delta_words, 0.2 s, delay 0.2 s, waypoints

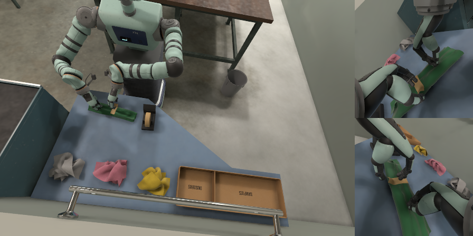R -350 844 463, 20 96 18, 39 9 -92, 0, tips 11 40 103, 18 42 105, 3 43 104. L -267 826 473, -4 100 0, 25 1 97, 29, tips 13 -19 104, 17 -61 105, 4 -60 105. Base. Camera 875, 10 90 43, 99 -11 0

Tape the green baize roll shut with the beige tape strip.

R down 1 tipright 1 open 1t503508497i499493497m500497499 L left 2 up 2 near 10 tipright 1 close 7t500496500i500504500m500503500 B500500500
